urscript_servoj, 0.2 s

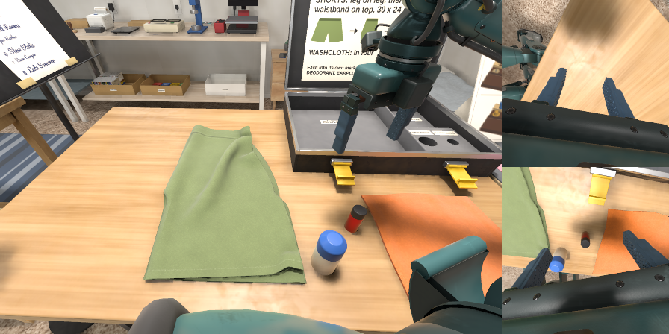R joints 114 76 -86 120 -70 110 -131, 335 -328 966, -1 1 -100, -1 -100 -1, 108. L joints 113 62 -101 108 103 -96 135, 424 297 911, 0 0 -100, 100 0 0, 56. Torso joints 248. Base. Head -20 42. Camera 108 -29 1183, 70 -25 -67, -34 -94 0
servoj([1.9966, 1.3261, -1.5040, 2.0981, -1.2137, 1.9237, -2.2920]) # right
rq_move(4) # right
servoj([1.9722, 1.0883, -1.7578, 1.8812, 1.7999, -1.6741, 2.3566]) # left
rq_move(125) # left
set_torso([0.248])
set_base([0.000, 0.000, 0.0000])
set_head([-0.3494, 0.7323])

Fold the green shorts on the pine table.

servoj([1.9964, 1.3273, -1.5039, 2.0980, -1.2139, 1.9234, -2.2932]) # right
servoj([1.9727, 1.0878, -1.7578, 1.8816, 1.8000, -1.6744, 2.3578]) # left
set_base([0.000, -0.003, -0.0826])
set_head([-0.3472, 0.7319])
